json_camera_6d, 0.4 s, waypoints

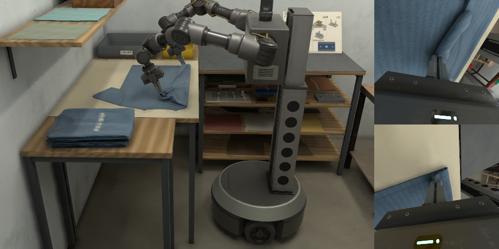R -27 -397 2488, 43 81 40, 90 -37 -21, 3. L -138 -175 2048, 42 81 40, 91 -36 -21, 3. Base. Camera 803, 0 -89 -45
{"right": {"position": [-0.027, -0.397, 2.488], "rotation": [0.019, -0.450, 0.893, 0.904, -0.373, -0.207], "gripper": 0.003}, "left": {"position": [-0.138, -0.175, 2.048], "rotation": [0.022, -0.453, 0.891, 0.908, -0.364, -0.207], "gripper": 0.003}, "base": [0.000, 0.000, 0.000]}

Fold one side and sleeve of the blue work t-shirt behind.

{"right": {"position": [-0.028, -0.394, 2.489], "rotation": [0.020, -0.450, 0.893, 0.904, -0.374, -0.209], "gripper": 0.002}, "left": {"position": [-0.141, -0.172, 2.050], "rotation": [0.022, -0.453, 0.891, 0.907, -0.366, -0.208], "gripper": 0.000}, "base": [0.000, 0.000, 0.000]}
